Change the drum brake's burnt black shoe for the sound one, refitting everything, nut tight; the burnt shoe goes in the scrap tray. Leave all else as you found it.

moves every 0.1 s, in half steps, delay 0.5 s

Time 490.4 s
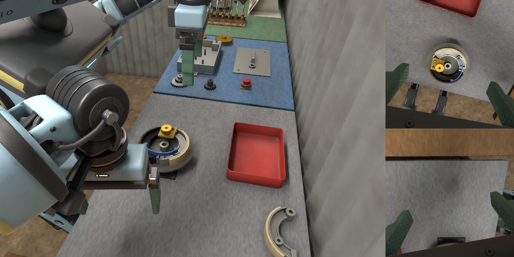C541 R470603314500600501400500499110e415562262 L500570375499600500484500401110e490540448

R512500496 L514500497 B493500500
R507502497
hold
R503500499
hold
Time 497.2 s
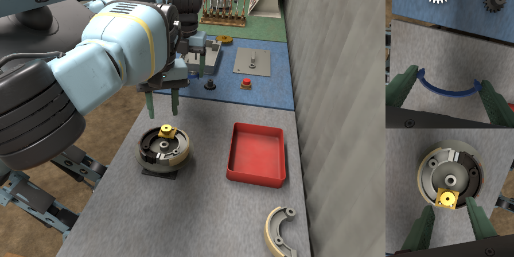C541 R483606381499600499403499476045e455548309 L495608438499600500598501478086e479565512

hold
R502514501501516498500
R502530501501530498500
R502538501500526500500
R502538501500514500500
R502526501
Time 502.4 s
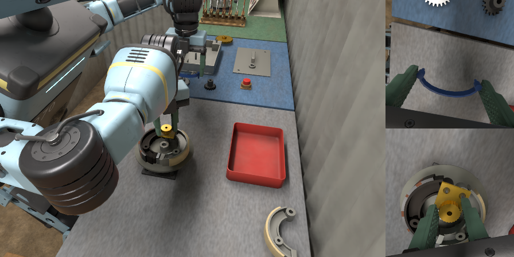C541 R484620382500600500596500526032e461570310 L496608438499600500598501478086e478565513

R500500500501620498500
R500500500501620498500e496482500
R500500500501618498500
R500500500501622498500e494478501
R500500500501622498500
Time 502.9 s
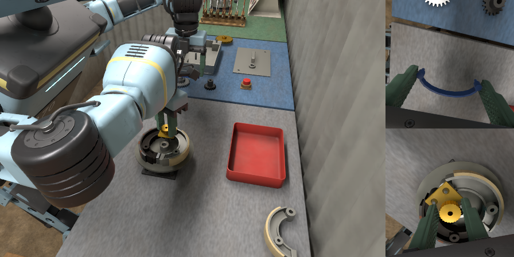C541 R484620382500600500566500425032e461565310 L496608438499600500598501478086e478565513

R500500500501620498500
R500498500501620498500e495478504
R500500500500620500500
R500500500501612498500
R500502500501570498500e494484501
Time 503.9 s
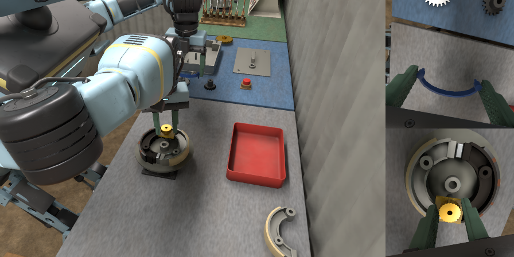C541 R484620382500600500401500489032e458556311 L496608438499600500598501478086e478565513

R500500500500450500500
R500500500499406502500
R500500500499384502500e504520493
R500500500499380502500
R500500500499378502495
R500500500501378503500e503518495
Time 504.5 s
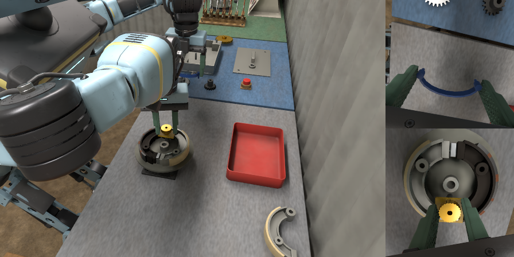C541 R484620382500600500400500491028e458554311 L496608438499600500598501478086e478565513

R500500500498380503500
R500500500499380502500
R500500500499380502500e504518500
R500500500499380502500
R500500500499378502500e504512505
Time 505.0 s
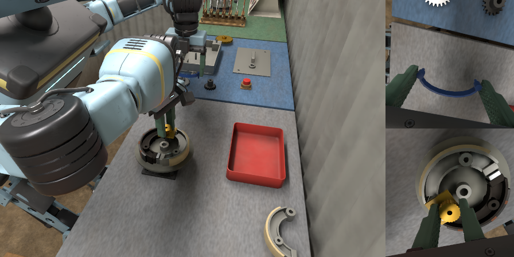C541 R484620382501600500455500411027e459560310 L496608438499600500598501478086e478565513

R500500500499380502500
R500498500499382502500
R499498502499384502500e503508502
R499498502499386502500
R499498502499386502500
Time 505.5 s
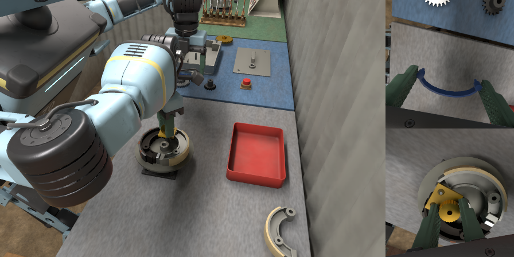C541 R484620382500600500561500421027e460565309 L496608438499600500598501478086e478565513

R499498502499386502500e502508501
R499498502499384502500
R499500502499384502500
R499500502498386503500
R499498502498384503500e502506501
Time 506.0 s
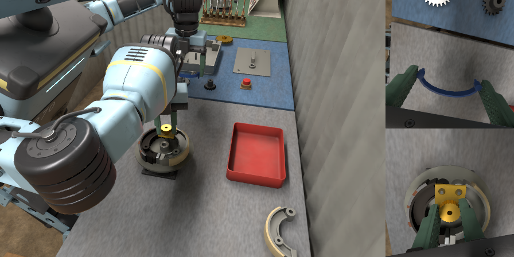C541 R484620382500600500598499518027e461568309 L496608438499600500598501478086e478565513

R499498502499384502500
R499498502499386502500
R499500502499386502500e502506504
R499500502499428502510e498488499
R500500500500516500506e496466500
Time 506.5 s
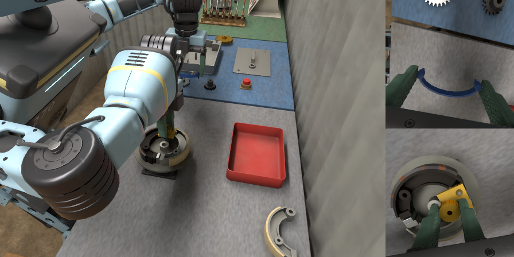C541 R484620382500600500532500595027e462572309 L496608438499600500598501478086e478565513

R500500500498586499500
R499500497498612499500
R500498500501616498500e498484499
R500500500501614498500 L500500500
R500500500501614498500e498484503
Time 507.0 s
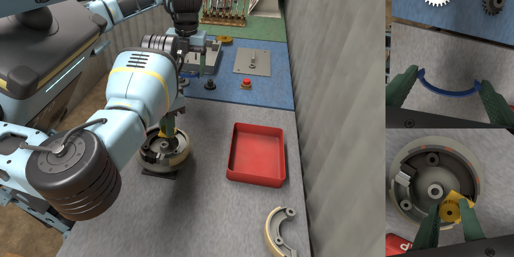C541 R484620382500600500441500581034e462573309 L496608438499600500598501478086e478565513

R500500500501618498500
R500500500501620498500e496480500
R500502500500614500500e499492502
R500500500500612500500
R500500500501614498500
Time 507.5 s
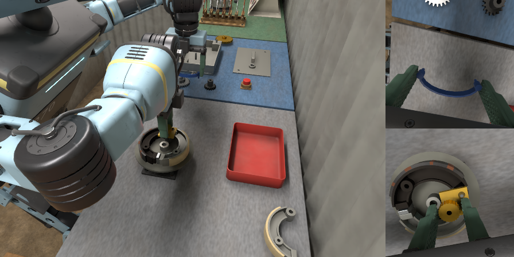C541 R484619382500600500531500595033e461567309 L496608438499600500598501478086e478565513

R500498500499618497500
R500500500501620498500
R500500500501620498500e497480505
R501500498501620498500
R500500500501620498500e494478501
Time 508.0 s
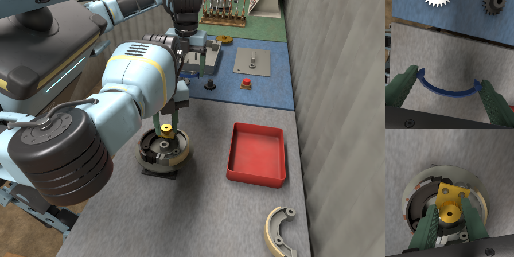C541 R484620382500600500598500518033e460564310 L496608438499600500598501478086e478565513

R500502500501622498500
R500498500501620498500e496478507
R500500500501620498500
R500500500501620498500e494476506
R498500499501620498500
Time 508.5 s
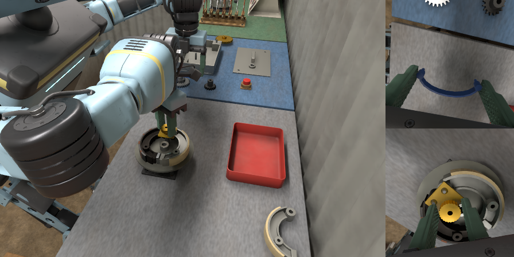C541 R484619382500600500560500420033e460560310 L496608438499600500598501478086e478565513

R500498500501620498500e491472506
R500500500501618498500
R500500500501616498500
R500500500501576498500
R500500500500528500500
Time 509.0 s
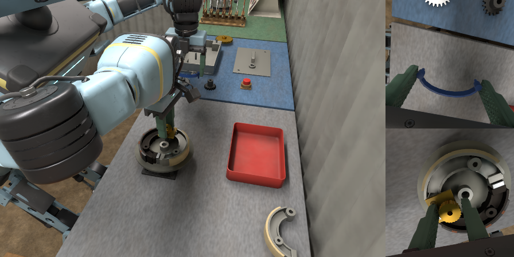C541 R484620382500600500453500412033e458554311 L496608438499600500598501478086e478565513

hold
hold
R500500500500450500489e500504496
R500500500499400502500
R500500500499380502500
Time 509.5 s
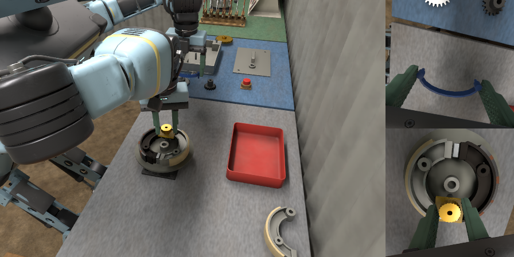C541 R484620382500600500400500491033e456549312 L496608438499600500598501478086e478565513

R500500500501380503500e507526493
R500500500501380503500
R500500500499378502500e507522497
R500500500499378502500
R500500500499380502500e505520496
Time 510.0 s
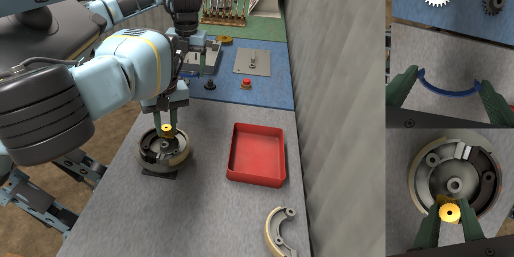C541 R484619382500600499409500459027e457550312 L496608438499600500598501478086e478565513

R500500500499380502500
R500500500499380502500e504516498
R502500501497380501500
R502500501497380501500
R502500501499380502500e504518500
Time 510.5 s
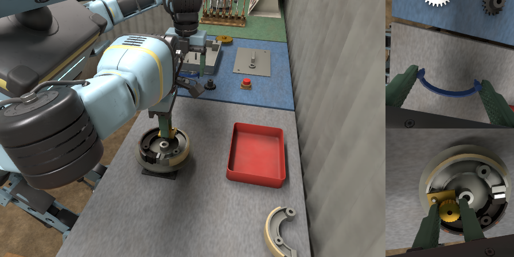C541 R484619382500600500498500400027e459557310 L496608438499600500598501478086e478565513

R499500502499380502500
R499500502499380502500e502514497
R499500502499380502500
R499500502499382502500
R499500502498384503500e503512499
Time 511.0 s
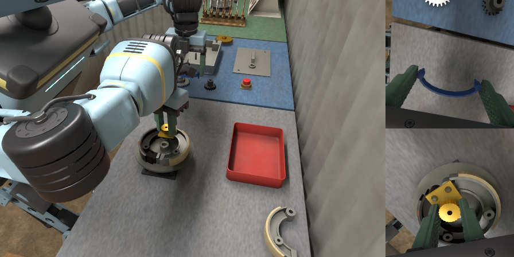C541 R484619382500600500589500455027e460563309 L495608438499600500598501478086e478565513

R499500502498384503500
R499500502498384503500e503512502
R499500502499386502500
R499500502499386502500e502508501
R499500502499384502500
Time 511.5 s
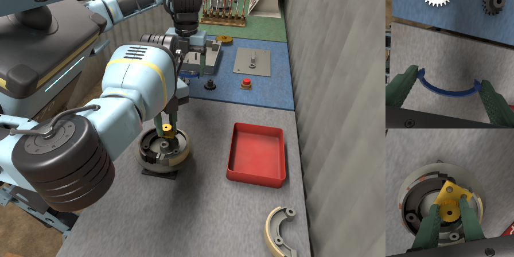C541 R484619382501600500580499560027e461567309 L496608438499600500598501478086e478565513

R499500502499386502510
R499500502499444502506
R500500500500536500500e499488502
R500500500500596500500
R500500500501612498500
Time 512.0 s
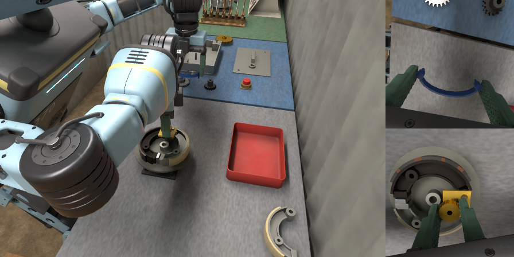C541 R484619382500600500485500599027e461570309 L496608438499600500598501478086e478565513

R500500500501614498500
R501500498500616500500e497484498
R500500500500614500500
R500500500499614497500
R498500499499614497500e496484500
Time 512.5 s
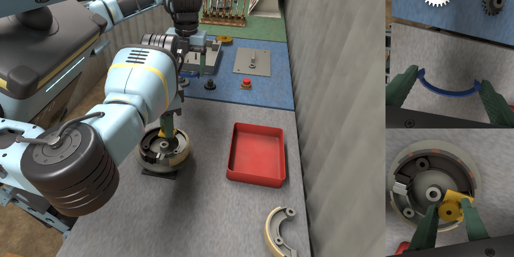C541 R484619382500600500473500596033e461570309 L496608438499600500598501478086e478565513

R500498500501618498500
R500500500501620498500e497486501
R500500500501620498500
R500500500501620498500e496480502
R500500500501620498500
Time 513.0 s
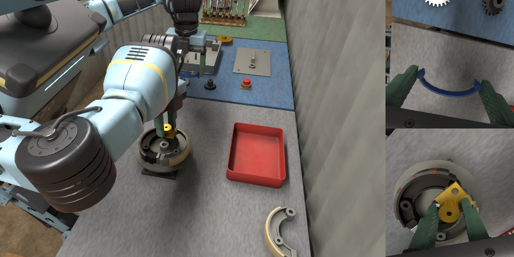C541 R484619382500600500571500570033e461568309 L495608438499600500598501478086e478564513

R500500500501622498500e496482502
R500500500503622499500
R500500500503620499500e495478504
R501500498500618500500
R500498500500618500500
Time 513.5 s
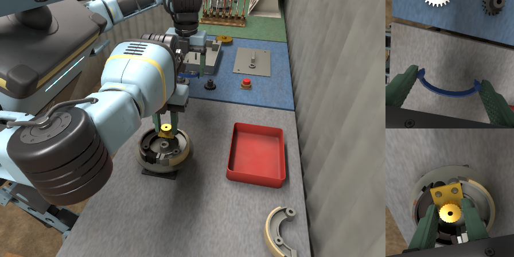C541 R484619382501600500595499468033e460563310 L496608438499600500598501478086e478565513

R500500500501620498500e494476506
R500500500499620497500
R498500499501620498500
R500500500501620498500e492476505
R500500500501620498500
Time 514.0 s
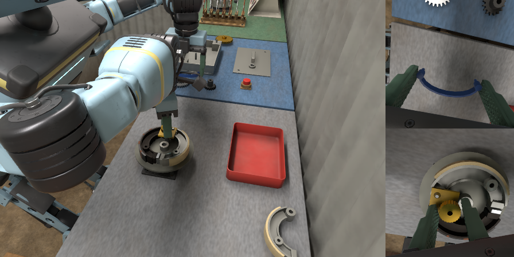C541 R484619382500600500511500401033e459558310 L496608438499600500598501478086e478565513

R500500500501606498500
R500500500501560498500
R500500500500520500500
hold
hold
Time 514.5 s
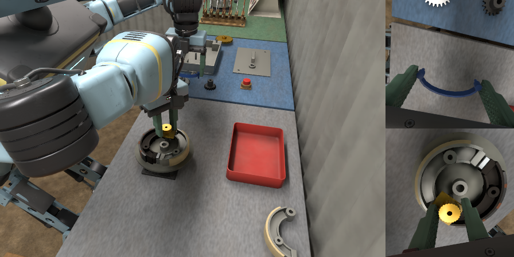C541 R484619382500600500415500447033e457552312 L496608438499600500598501478086e478565513

R500500500500448500489e503506499
R500500500499398502500
R500500500499382502500
R500500500499380502500e506522494
R500500500499380502500
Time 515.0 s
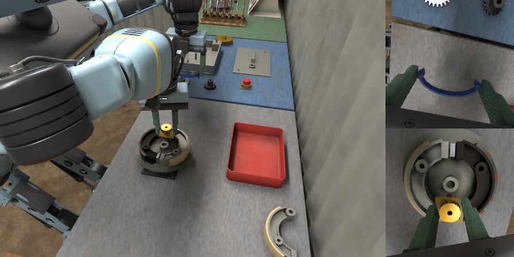C541 R484619382500600500400500494033e456549312 L496608438499600500598501478086e478565513

R500500500499380502494
R500500500499380502500e506518499
R500500500498380503500
R502500501498380503500
R502500501499380502500e506520502
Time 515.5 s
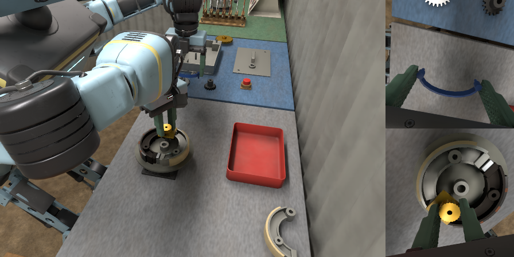C541 R484619382500600500436500423027e458554311 L496608438499600500598501478086e478565513

R502500501500380500500
R502500501500380500500e504518500
R501500503499380502500
R501500503499378502500e503512499
R501500503499378502500
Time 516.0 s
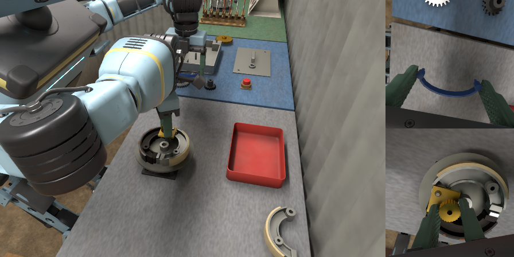C541 R484619382500600500542500409027e459560310 L496608438499600500598501478086e478565513

R499500502499378502500
R499500502501382503500e503514499
R499500502501384503500
R499500502499386502500
R499500502499384502500e502508501
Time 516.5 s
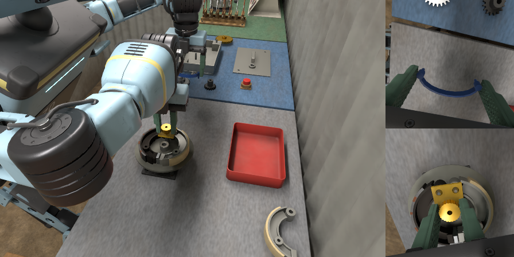C541 R484619382500600500600500498027e460564309 L496608438499600500598501478086e478565513

R499500502499386502500
R499500502499386502500
R499500502498386503500
R499500502499386502510e502508501
R499500502500444500505
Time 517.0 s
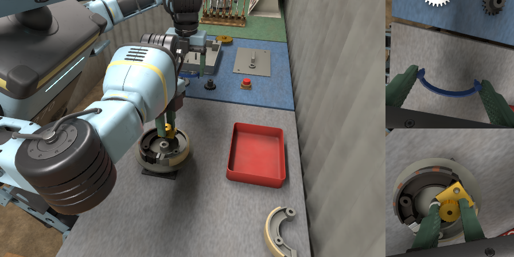C541 R484619382500600500547500588027e461569309 L496608438499600500598501478086e478565513

R499500502500536500500
R500500500500596500500
R501500498500612500500e499486502
R500500500499614497500
R500500500499614497500
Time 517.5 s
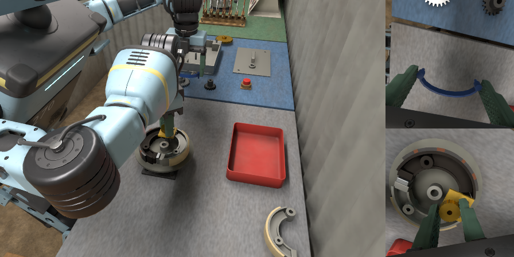C541 R484619382500600500446500584027e462572309 L496608438499600500598501478086e478564513

R500498500501614498500e498482499
R501500498501614498500
R500500500501616498500
R500500500501618498500e497486501
R500500500500620500500
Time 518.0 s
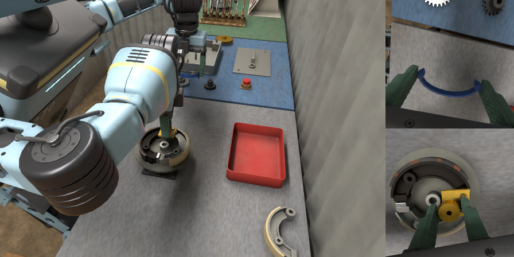C541 R484619382500600500515500599032e461570309 L496608438499600500598501478086e478565513

R500500500500620500500e496480500
R500500500501620498500
R500500500501620498500
R498500499501620498500e496482502
R500500500501622498500
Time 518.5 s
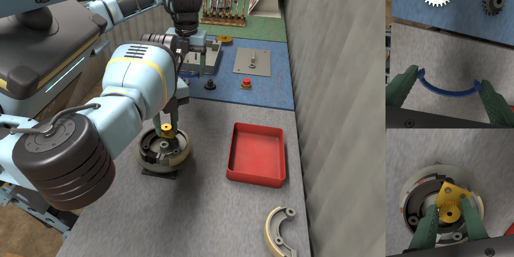C541 R484619382501600500594499534032e461566309 L496608438499600500598501478086e478565513

R500500500501622498500
R500500500501620498500e495478504
R500500500501618498500
R500500500501620498500
R500500500501620498500e494476506
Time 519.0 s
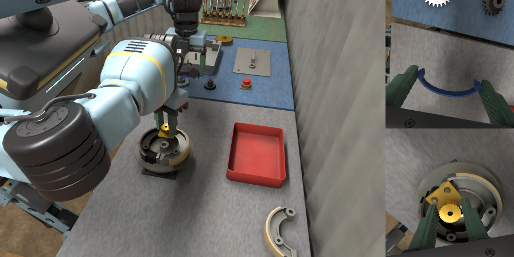C541 R484619382500600500571500430032e460561310 L496608438499600500598501478086e478565513

R500500500501620498500
R500498500501620498500
R500500500501622498500e493476507
R500500500501606498500
R500500500500560500500
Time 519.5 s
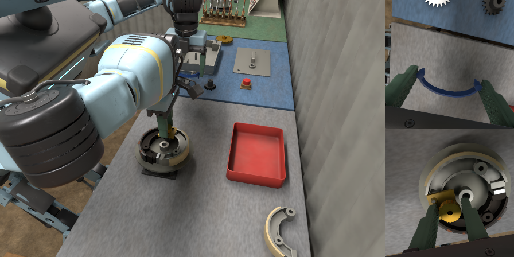C541 R484619382500600500467500406032e459556311 L496608438499600500598501478086e478565513

hold
R500500500500502500500
hold
hold
R500500500500450500490e502508497
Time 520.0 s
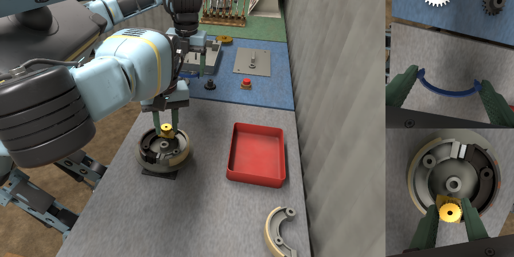C541 R484619382500600500401500485032e457550312 L496608438499600500598501478086e478565513

R500500500499402502500
R500500500499386502500e506520494
R501500498501384503500
R501500498501382503500
R501500498499382502494e505518496
R502500501499384502500
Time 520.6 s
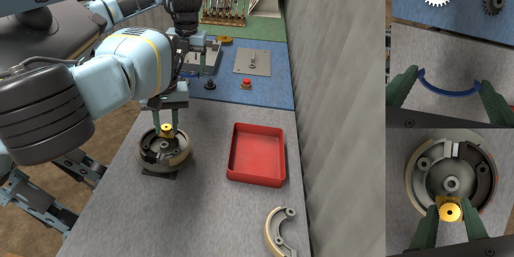C541 R484619382500600500402500479030e457550312 L496608438499600500598501478086e478565513

R502500501499382502500
R502500501499382502500e506520499
R500500500499382502500
R502500501499384502500e504516500
R502500501499384502500
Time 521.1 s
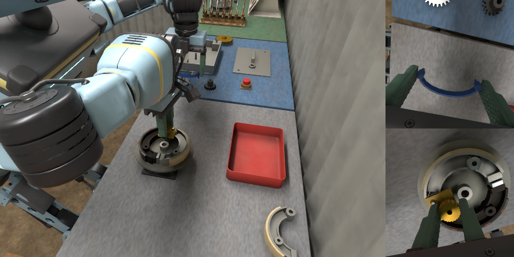C541 R484619382500600500473500404027e458556310 L496608438499600500598501478086e478565513

R502500501500382500500e504518500
R501500503500382500500
R499500502499384502500e503512502
R499500502499382502500
R499500502499382502500e503512499
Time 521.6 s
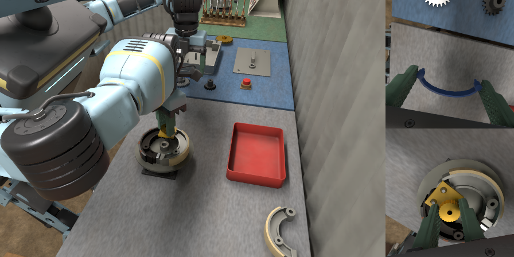C541 R484619382500600500573500432027e460562310 L496608438499600500598501478086e478565513

R499500502501382503500
R499500502501382503500
R499500502498382503500e503512502
R499500502498384503500
R499500502499382502500e502508501
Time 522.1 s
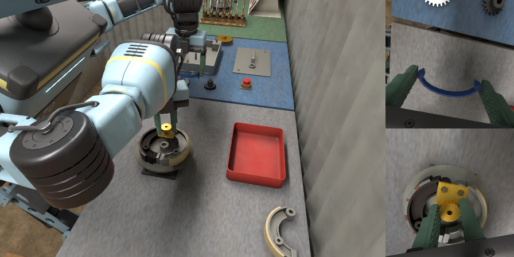C541 R484619382500600500594500534027e461566309 L496608438499600500598501478086e478565513

R499500502499382502500
R500500500499384502500
R500500500499382502500e502510501
R500500500499392502500
R500496500499432502500
